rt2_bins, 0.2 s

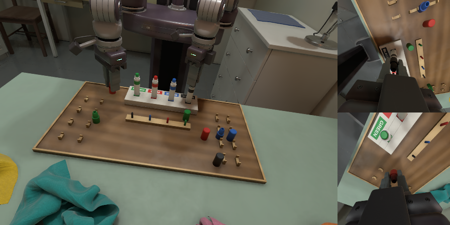R 452 -146 114, 1 0 -100, 64 77 0, 22. L 370 111 133, 1 0 -100, 90 -44 1, 21. Base. Camera 941 51 465, -75 -1 -66, -12 99 12

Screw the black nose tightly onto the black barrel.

0 119 149 136 128 129 207 255 129 128 128 128 129 39 255 128 128 128
